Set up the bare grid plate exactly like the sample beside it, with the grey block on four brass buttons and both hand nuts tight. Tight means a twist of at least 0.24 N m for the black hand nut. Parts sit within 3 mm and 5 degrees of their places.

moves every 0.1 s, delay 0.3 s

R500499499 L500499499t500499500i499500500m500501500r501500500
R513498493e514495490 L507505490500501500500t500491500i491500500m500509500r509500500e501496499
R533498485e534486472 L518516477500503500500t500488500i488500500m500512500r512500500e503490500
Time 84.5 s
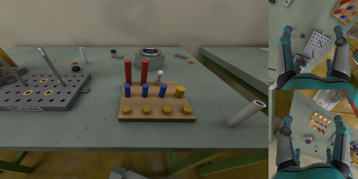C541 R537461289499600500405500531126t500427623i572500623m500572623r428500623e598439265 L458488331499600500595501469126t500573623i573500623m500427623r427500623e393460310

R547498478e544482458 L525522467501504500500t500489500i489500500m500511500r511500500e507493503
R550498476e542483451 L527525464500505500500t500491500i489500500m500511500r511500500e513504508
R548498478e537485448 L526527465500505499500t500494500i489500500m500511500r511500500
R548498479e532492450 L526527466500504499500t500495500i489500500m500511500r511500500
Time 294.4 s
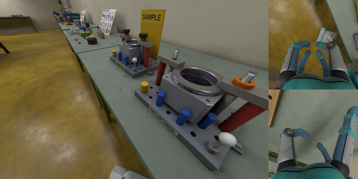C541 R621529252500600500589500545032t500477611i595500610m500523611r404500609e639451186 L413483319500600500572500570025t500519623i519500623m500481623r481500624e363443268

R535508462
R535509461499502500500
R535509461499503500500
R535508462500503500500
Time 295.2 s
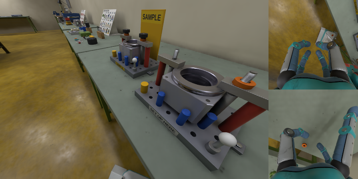C541 R654538219499600500593500538032t500477611i595500610m500523611r404500609e629440169 L413483319500600500572500570025t500519623i519500623m500481623r481500624e363443268

R517510481
R506504494
R500501500
R499500500
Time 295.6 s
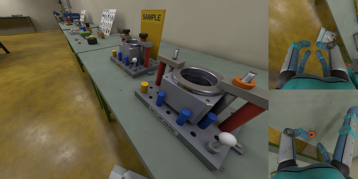C541 R668544204500600500594500534032t500477611i595500610m500523611r404500609e629440168 L413483319500600500572500570025t500519623i519500623m500481623r481500624e363443268

hold
hold
hold
R498503501t500497500m500503500
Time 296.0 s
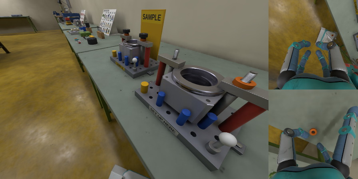C541 R670546202500600500594500534032t500477611i595500610m500523611r404500609e630441169 L413483319500600500572500570025t500519623i519500623m500481623r481500624e363443268

R496509501
R496513501t500498500
R497515501
R498515500
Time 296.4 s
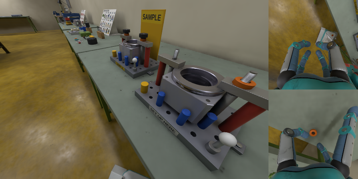C541 R669546202500600500594500534033t500476611i595500610m500523611r404500609e630442169 L413483319500600500572500570025t500519623i519500623m500481623r481500624e363443268

R499513500
R500507500
hold
hold
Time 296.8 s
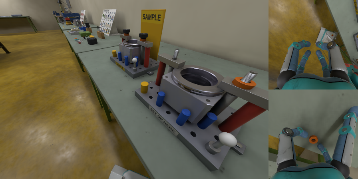C541 R668554203500600500594500534038t500474611i595500610m500526611r404500609e633445172 L413483319500600500572500570025t500519623i519500623m500481623r481500624e363443268

Rt500506500i501500499m500496500
hold
hold
Rt500503501m500496501
Rm500496501
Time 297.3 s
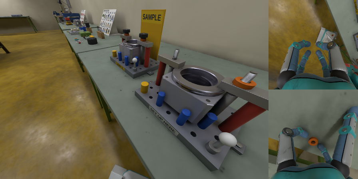C541 R668555203500600500594500534036t500475611i595500610m500525611r404500609e634446173 L413484319500600500572500570025t500519623i519500623m500481623r481500624e363443268

Rt500502501m500496501
Rt500503500m500495500
Rt500504500m500495500
Rt500504500m500495500
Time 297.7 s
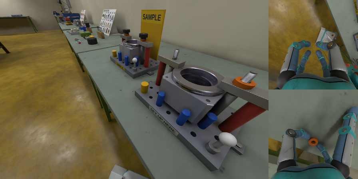C541 R668555203500600500594500534026t500481611i594500610m500521611r404500609e634446173 L413484319500600500572500570025t500519623i519500623m500481623r481500624e363443268

Rt500500499m500498499
Rt500502497i499500500m500495496r504500503
R500496499t500503497i496500503m500494496r505500504
R500487499t500504498i494500505m500494497r505500504
R494477505i494500504r505500504
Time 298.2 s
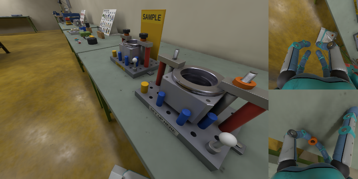C541 R668555203501600500594499534020t500484612i594500610m500517612r404500609e634446173 L413484319500600500572500570025t500519623i519500623m500481623r481500624e363443268

R484469514t500502499m500496498r505500504e489487486
R474470522500499500500i500500499m500497499r506500504
R466479529500498500500t500501499i499500500r506500504
R461487532500497500500r503500502
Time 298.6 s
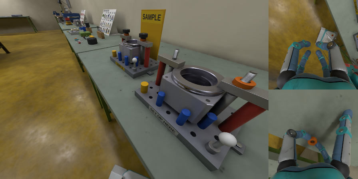C541 R667550204500600500594500534019t500484611i588500616m500516611r409500613e631443171 L413483319500600500572500570025t500519623i519500623m500481623r481500624e363443268

R460488533
R459488533500498501500
R459487534500497501500
R460487534500497500500
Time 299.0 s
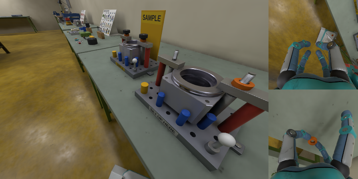C541 R653542216501600500593499537020t500483611i586500616m500516611r415500617e629440167 L413484319500600500572500570025t500519623i519500623m500481623r481500624e363443268

R460488534500498500500i501500500r499500499
R459488534500498500500
R460488533500498500500
R460488533501498500500
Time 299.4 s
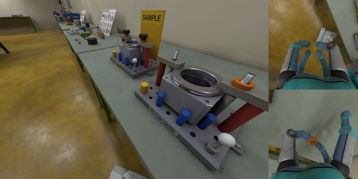C541 R637537229500600500592500540020t500483611i585500616m500516611r415500617e631442171 L413484319500600500572500570025t500519623i519500623m500481623r481500624e363443268

R459488533501498501500
R459488533500498501500e512519545
R458488532500498500500
R458488531500497500500
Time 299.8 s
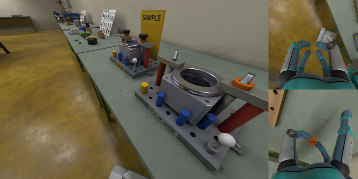C541 R617532246501600500590500543020t500483611i587500616m500516611r414500616e638450183 L413484319500600500572500570025t500519623i519500623m500481623r481500624e363443268

R457488530
R456487529501498500500
R456487528501498500500
R456488527500498500500e483506556
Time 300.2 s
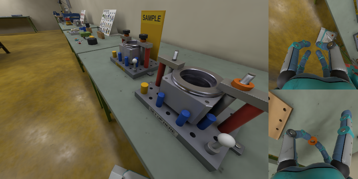C541 R598528260500600500589500546020t500483611i586500616m500516611r414500616e642458205 L413484319500600500572500570025t500519623i519500623m500481623r481500624e363443268

R455488527500497500500e478502555
R454488528
R455488527501498500500
R455488527500497501500
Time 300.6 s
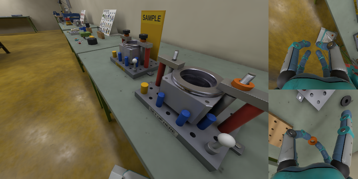C541 R579523273500600500587500549020t500483611i586500616m500516611r414500616e637463230 L413484319500600500572500570025t500519623i519500623m500481623r481500624e363443268

R455487527500497501500
R455487527501498500500
R455488527501498500500
R455488527500498500500
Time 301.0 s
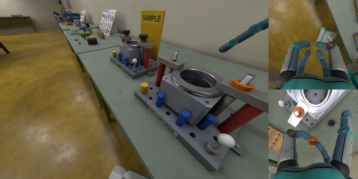C541 R558518285500600500585500552020t500483611i586500616m500516611r414500616e623464252 L413484319500600500572500570025t500519623i519500623m500481623r481500624e363443268

R456488527500498500500
R463491522501498500500
R476498513m500496497r501500501
R489502506501499501500t500503499m500495497r502500501
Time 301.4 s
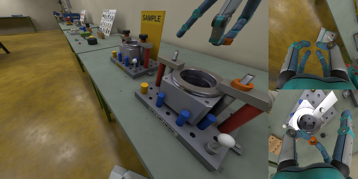C541 R538513298500600499584500555020t500483611i586500616m500516611r414500616e604463268 L413484319500600500572500570025t500519623i519500623m500481623r481500624e363443268

R496503502i499500501r503500502
R499502500
R500501499r502500502
Ri501500499r502500501
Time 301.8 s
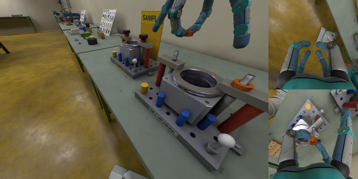C541 R527512304500600500582500557019t500483611i586500616m500516610r414500616e592462274 L413484319500600500572500570025t500519623i519500623m500481623r481500624e363443268

Rr502500501
hold
Rr502500501
hold
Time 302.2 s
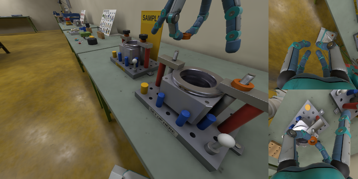C541 R527514305500600500582500557019t500483611i586500617m500516610r417500618e592463274 L413484319500600500572500570025t500519623i519500623m500481623r481500624e363443268

R499502500t500504498i503500498m500495497r502500501
R496508501i502500498r502500501
R495511501r502500501e493503503
R497510500m500494497r502500501
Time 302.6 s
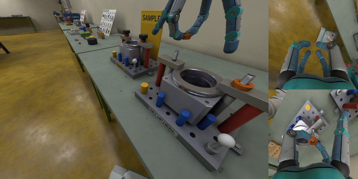C541 R527514305500600500582500557019t500483611i584500618m500516610r419500619e592463274 L413484319500600500572500570025t500519623i519500623m500481623r481500624e363443268

R499507500500500500500i502500499r502500501
R500504499r502500501
R500501500r502500501
R500500500
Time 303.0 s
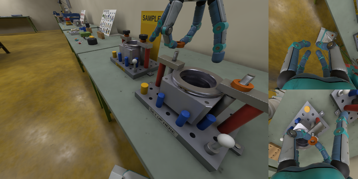C541 R525519305500600500582500557019t500483611i583500619m500516610r421500620e591465274 L413485319500600500572500570025t500519623i519500623m500481623r481500624e363443268

R500500499
R501500498
hold
R500499500
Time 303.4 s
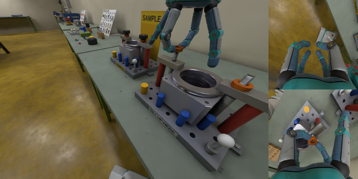C541 R525520305500600500582500557019t500483611i585500618m500516610r423500621e591466274 L413485319500600500572500570025t500519623i519500623m500481623r481500624e363443268

R499499500
R499500499i499500500r502500501
R500500499
hold
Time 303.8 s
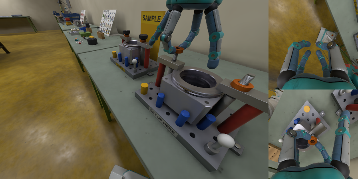C541 R526521305500600500582500557019t500483611i585500617m500516610r423500621e591466274 L413485319500600500572500570025t500519623i519500623m500481623r481500624e363443268

hold
R499505499
R499511499
R500511499
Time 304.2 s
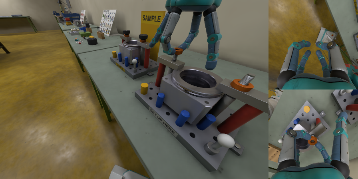C541 R525521305500600500582500557019t500483611i582500619m500516610r424500622e591467274 L413485319500600500572500570025t500519623i519500623m500481623r481500624e363443268

R500507499
R500503499
hold
hold
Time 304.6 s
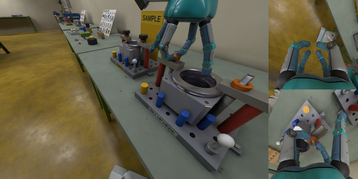C541 R525526305500600500582500557019t500483611i580500620m500516610r425500622e591469274 L413485319500600500572500570025t500519623i519500623m500481623r481500624e363443268

R500499500t500502499i502500499m500497498
Rt500500501i501500500m500499500
R500498500t500498500m500502500
R500497499t500497500m500503500
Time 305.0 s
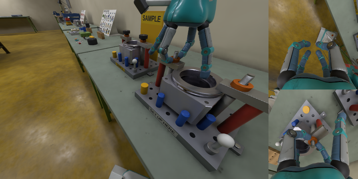C541 R525526305500600500582500557019t500484611i580500620m500516610r425500622e591470274 L413485319500600500572500570025t500519623i519500623m500481623r481500624e363443268

R500496499t500496500m500504500
R500492500t500495500i504500497m500505500r494500497
R500478500i509500494r487500493
R500466499i511500492r484500490
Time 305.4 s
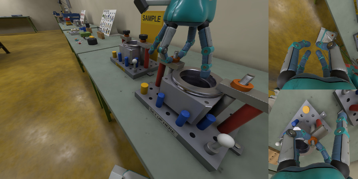C541 R525526305500600500582500557022t500482611i581500620m500518611r425500622e591469274 L413485319500600500572500570025t500519623i519500623m500481623r481500624e363443268

R500475499i511500492r487500492
R500490499i508500494r490500493
Ri506500495r493500495
Ri503500497
